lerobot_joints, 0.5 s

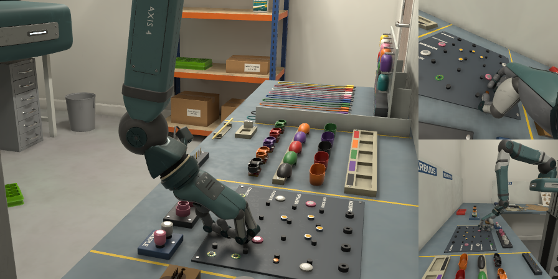R joints -27 71 117 -49 28, 451 230 800, -3 31 -95, 100 8 0, 8, tips 18 30 107, 18 64 108, 6 43 74. Torso joints 792. Camera 861 -394 1227, -56 77 -32, 81 59 1
{"j1.pos": -26.8, "j2.pos": 71.0, "j3.pos": 117.4, "j4.pos": -48.9, "j5.pos": 28.4, "grip.pos": 8, "thumb_x.pos": 17.6, "thumb_y.pos": 30.4, "thumb_z.pos": 106.5, "index_x.pos": 17.8, "index_y.pos": 63.6, "index_z.pos": 107.8, "middle_x.pos": 6.1, "middle_y.pos": 43.3, "middle_z.pos": 74.1, "t1.pos": 791.9}

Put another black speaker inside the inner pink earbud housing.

{"j1.pos": -26.7, "j2.pos": 71.1, "j3.pos": 117.5, "j4.pos": -49.0, "j5.pos": 28.4, "grip.pos": 0, "thumb_x.pos": 17.6, "thumb_y.pos": 35.5, "thumb_z.pos": 106.5, "index_x.pos": 19.0, "index_y.pos": 55.3, "index_z.pos": 108.0, "middle_x.pos": 6.5, "middle_y.pos": 43.5, "middle_z.pos": 74.3, "t1.pos": 791.9}
